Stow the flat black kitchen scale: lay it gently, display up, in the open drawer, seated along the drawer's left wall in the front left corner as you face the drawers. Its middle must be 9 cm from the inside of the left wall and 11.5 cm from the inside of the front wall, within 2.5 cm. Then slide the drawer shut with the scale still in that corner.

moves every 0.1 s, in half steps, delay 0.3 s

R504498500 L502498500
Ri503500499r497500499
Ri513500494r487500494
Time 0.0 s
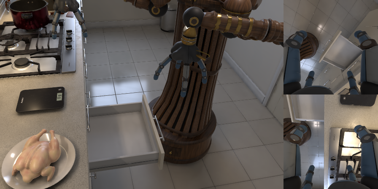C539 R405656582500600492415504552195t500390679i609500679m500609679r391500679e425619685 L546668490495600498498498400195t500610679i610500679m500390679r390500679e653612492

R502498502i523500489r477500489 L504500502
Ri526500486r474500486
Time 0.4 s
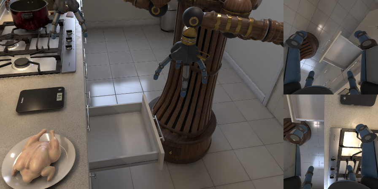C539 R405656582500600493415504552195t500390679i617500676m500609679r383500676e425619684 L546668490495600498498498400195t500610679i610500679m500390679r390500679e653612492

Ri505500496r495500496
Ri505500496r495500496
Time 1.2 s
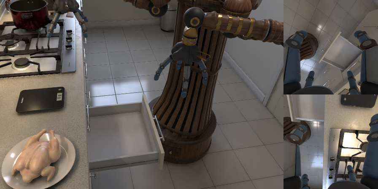C539 R405656581499600492412503548195t500390679i645500658m500609679r355500658e425619684 L547668488494600496498496400195t500610679i610500679m500390679r390500679e654612492

R497510462501466508500e494502455 L544512409482498505500
R497510462501466508500 L544512407482498505500
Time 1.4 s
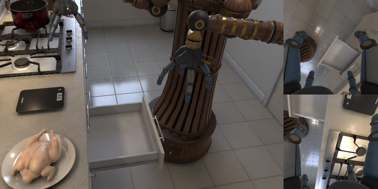C539 R404658576497600494407500536195t500390679i646500658m500609679r354500658e423620679 L550670480493599491498491400195t500610679i610500679m500390679r390500679e657613492

R499510462501466508500 L544514407482500505500
R497512462501466510500 L544514407482500505500
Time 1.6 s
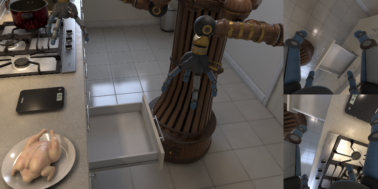C539 R403659571495600494403497523195t500390679i646500658m500609679r354500658e423621675 L555671469492599485498485401195t500610679i610500679m500390679r390500679e662614493

R497512462501466510500 L544514407482498505500
R497510462503468508500 L541514411482498505500
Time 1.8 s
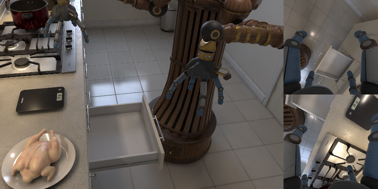C539 R403661567493600494401494509195t500390679i646500658m500609679r354500658e422621671 L559673459490597479499479402195t500610679i610500679m500390679r390500679e667616494

R495510461503468508500e499502460 L539512413482500503500
R497512462501466508500e499504462 L534510425484500503500
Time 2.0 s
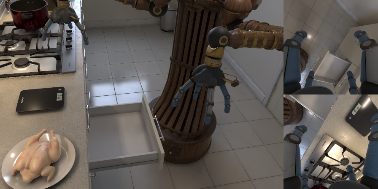C539 R402662562490599494401490496195t500390679i646500658m500609679r354500658e422622667 L564674448489596473499473404195t500610679i610500679m500390679r390500679e671618495

R497512464501466508500e499508464 L529508442486498503500
R497510464501466508500e499510464 L517502465
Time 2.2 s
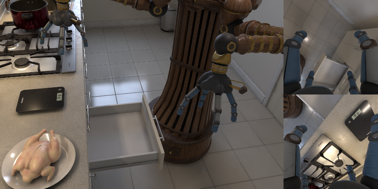C539 R402664558489599494402488483195t500390679i646500658m500609679r354500658e421623663 L568676438488594467500467406195t500610679i610500679m500390679r390500679e674620496

R495510463501466508500e501506466 L507498489496500502500
R495512463501466508500 L500498500
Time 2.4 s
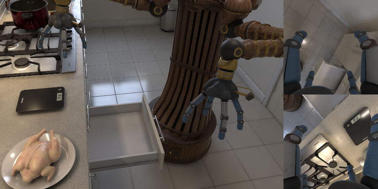C539 R401665553487599494406485470195t500390679i646500658m500609679r354500658e421623659 L572678429487592463500463407195t500610679i610500679m500390679r390500679e677622496

R495512463501466508500
R495512463501466508500
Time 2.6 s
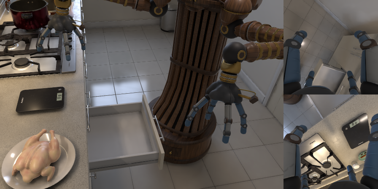C539 R400666549485599492411483457195t500390679i646500658m500609679r354500658e421624656 L573678426487591461501461408195t500610679i610500679m500390679r390500679e678623497

R495512463501468510500
R497510462501468510500
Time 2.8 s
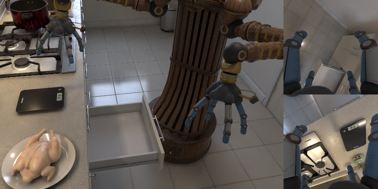C539 R400668544483598491419481445195t500390679i646500658m500609679r354500658e421624652 L573678426487591460501460408195t500610679i610500679m500390679r390500679e678624497

R497510462501466508500e503506466
R495510463501466508500e504502472
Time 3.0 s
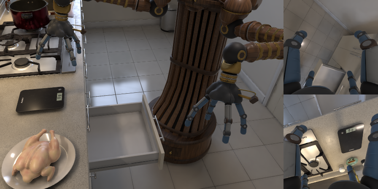C539 R399669540481598490427479435195t500390679i646500658m500609679r354500658e421625649 L573678426487591460501460408195t500610679i610500679m500390679r390500679e678624497

R497512464501466508500
R495510463501466508500
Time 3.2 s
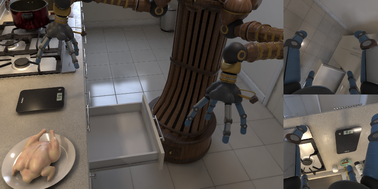C539 R398671535480597488437478426195t500390679i646500658m500609679r354500658e422626646 L573678426487591460501460408195t500610679i610500679m500390679r390500679e678624497

R495510463501466508500
R495512465501468508500
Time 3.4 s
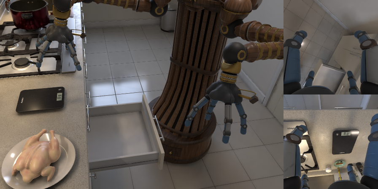C539 R398672531478597486448477417195t500390679i646500658m500609679r354500658e422626643 L573678426487591460501460408195t500610679i610500679m500390679r390500679e678624497

R495512463501466508500
R495512463501466508500
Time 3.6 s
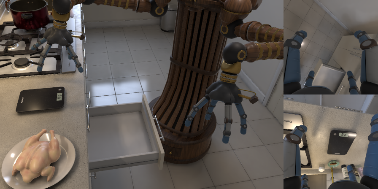C539 R397673526478596484461476411195t500390679i646500658m500609679r354500658e423627640 L573678426487591460501460408195t500610679i610500679m500390679r390500679e678624497

R497512464501466508500e507508468
R497510464501466508500e507508466
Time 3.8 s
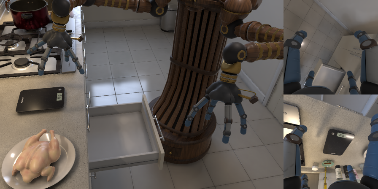C539 R396675522477596482474476406195t500390679i646500658m500609679r354500658e423629637 L573678426487591460501460408195t500610679i610500679m500390679r390500679e678624497

R495510463501468508500e509508469
R495510463499468508500
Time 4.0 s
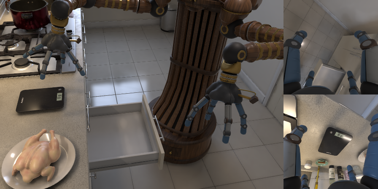C539 R396677517477595480487477404195t500390679i646500658m500609679r354500658e423630634 L573678426487591460501460408195t500610679i610500679m500390679r390500679e678624497

R495510467501470508500
R496506478502478506500
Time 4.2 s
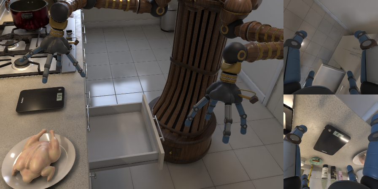C539 R395678513477595478501478402195t500390679i646500658m500609679r354500658e424631631 L573678426487591460501460408195t500610679i610500679m500390679r390500679e678624497

R499502492
hold
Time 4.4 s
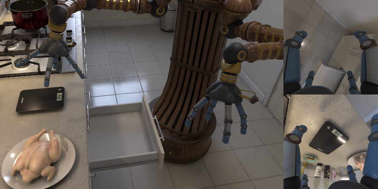C539 R395679509477594476514479403195t500390679i646500658m500609679r354500658e425631628 L573678426487591460501460408195t500610679i610500679m500390679r390500679e678624497

hold
hold
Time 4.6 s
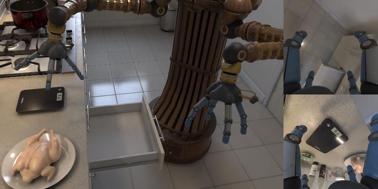C539 R394680506478594475521480404195t500390679i646500658m500609679r354500658e426632626 L573678426487591460501460408195t500610679i610500679m500390679r390500679e678624497

hold
hold
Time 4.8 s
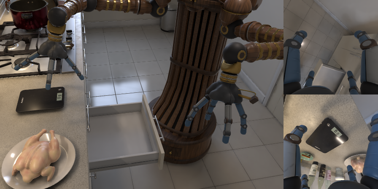C539 R394680506477594475521480404195t500390679i646500658m500609679r354500658e426632626 L573678426487591460501460408195t500610679i610500679m500390679r390500679e678624497

R502498504 L500496504
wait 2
L502498502
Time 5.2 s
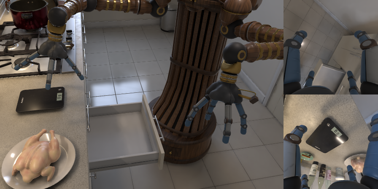C539 R394680506477594475521480404195t500390679i646500658m500609679r354500658e425632626 L573678426487591460501460408195t500610679i610500679m500390679r390500679e678624497

hold
R500504502t500501500m500499500
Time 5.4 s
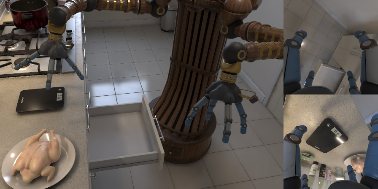C539 R394680506477594475521480404195t500390679i646500658m500609679r354500658e425632626 L573678426487591460501460408195t500610679i610500679m500390679r390500679e678624497

R496522498506500497500t500505501i498500502m500493502r502500502
R491544491515500493500t500503500i501500500m500498500r499500500
R487564485521502490500t500506502i499500501m500491503r501500501
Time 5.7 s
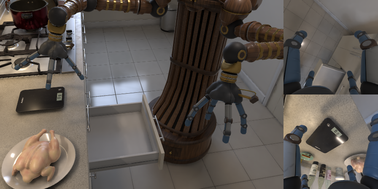C539 R394680506477594475521480404195t500390679i646500658m500609679r354500658e425632626 L573678426487591460501460408195t500610679i610500679m500390679r390500679e678624497

R485574485523502490500t500514503i495500504m500480504r505500504e537524411
R489572487521502490500t500501500i500500499m500499500r500500499
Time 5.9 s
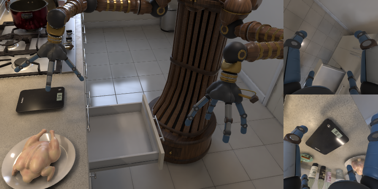C539 R394683506479595478520482404193t500393679i645500658m500606680r355500658e426633624 L574677426487591460501460408195t500610679i610500679m500390679r390500679e678624497

R493556493517502493500t500506501i500500499m500490502r500500499
R496546498510500497500t500494497i507500494m500510496r493500494
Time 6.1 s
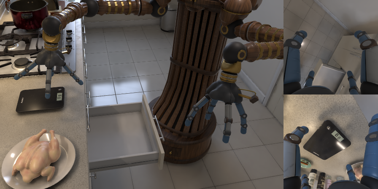C539 R392692504484598487519490402186t500397680i644500659m500602681r356500659e429636616 L573678426487591460501460408195t500610679i610500679m500390679r390500679e678624497

R498538502t500503500i505500496m500496500r495500496
R500532502t500496498i507500494m500508497r494500494
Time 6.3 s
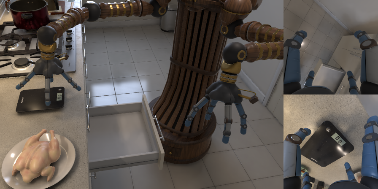C539 R391699503488599494518497402176t500401681i639500663m500596682r361500663e433639608 L573678426487591460501460408195t500610679i610500679m500390679r390500679e678624497

R500526504i503500497m500505498
R500516502r497500497
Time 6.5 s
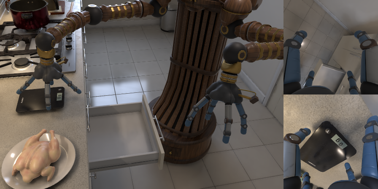C539 R390704502489599498518500402177t500400680i641500662m500597681r359500662e435641603 L574678426487591460501460408195t500610679i610500679m500390679r390500679e678624497

hold
hold
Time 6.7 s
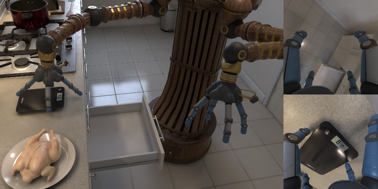C539 R390708502489599498518500402179t500400680i645500659m500598681r357500660e435644602 L574678426487591460501460408195t500610679i610500679m500390679r390500679e679624497

R502496504t500506500m500498500
Rm500492500
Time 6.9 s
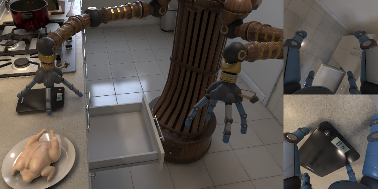C539 R390709502488599498518500402184t500398679i645500658m500602679r358500661e435645602 L573678426487591460501460408195t500610679i610500679m500390679r390500679e679624497

Rt500510500m500489500r497500497
Rt500507501i498500502m500489502r498500498
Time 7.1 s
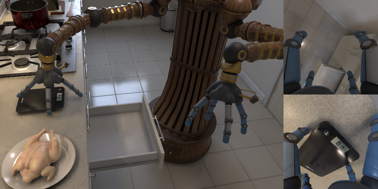C539 R390709502488599498518500402184t500398679i646500658m500602679r357500661e435645602 L574678426487591460501460408195t500610679i610500679m500390679r390500679e679624497

Rt500497500i501500500m500500499r497500497
Rt500505501i498500502m500486501r498500498
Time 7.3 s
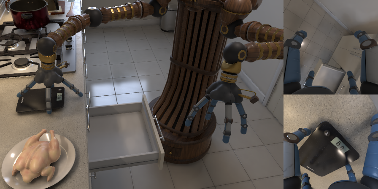C539 R390709502488599497518500402173t500404679i646500658m500596679r357500660e435645603 L574678426487591460501460408195t500610679i610500679m500390679r390500679e678624497

Rt500521502i496500504m500466500r501500500
Rt500535501i492500507m500447496r504500503
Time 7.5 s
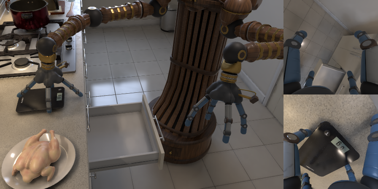C539 R390709502488599497518500402167t500406679i645500658m500593680r358500661e435645603 L573678426487591460501460408195t500610679i610500679m500390679r390500679e678624497

R503498506t500533500i491500507m500450496r506500504
R521500514t500533499i491500507m500451495r505500503
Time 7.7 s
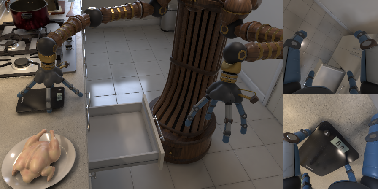C539 R390709502488599497518500402165t500406680i644500659m500591679r359500662e435645603 L573678426487591460501460408195t500610679i610500679m500390679r390500679e678624497

R541498519t500530499i493500505m500455496r502500502e486500529
R548498524t500526500i493500505m503460498r499500500e483496533
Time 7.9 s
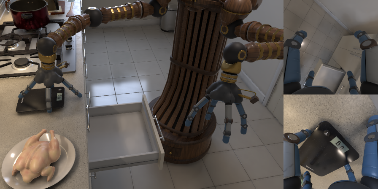C539 R391709502488599498518500402163t500407680i640500663m500590680r365500667e435645602 L574678426487591460501460408195t500610679i610500679m500390679r390500679e678624497

R546498524t500517501i497500502m502474500r498500499e486500527
R531500517t500505501i501500499m499492501r501500501e493504513
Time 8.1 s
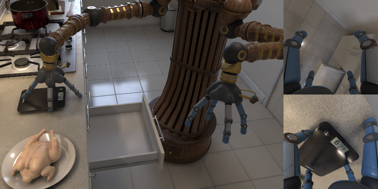C539 R393709504488599498518500402163t500408680i634500667m498590679r372500672e434645604 L573678426486591460501460408195t500610679i610500679m500390679r390500679e678624497

R515500507t500500501i504500497m498500500e500506498
Rt500499500m498500500e505506492 Le493508493
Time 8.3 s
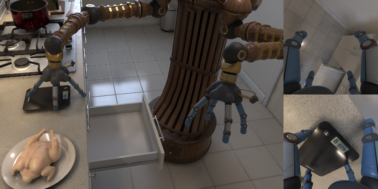C539 R398709506488599497518500402163t500407679i631500670m500590679r370500670e431644609 L573677426487591460501460408195t500610679i610500679m500390679r390500679e678624497

R504498502t500499500m499501500
hold
